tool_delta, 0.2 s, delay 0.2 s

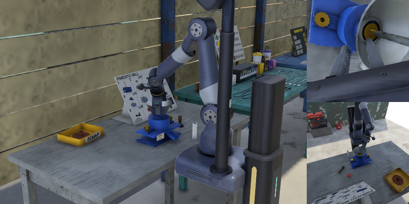R 21 641 1955, 4 87 48, 7 -49 87, 31. Base. Camera 817, 0 29 96, 100 1 0

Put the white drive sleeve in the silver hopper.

R495503459500499503516 B500500500
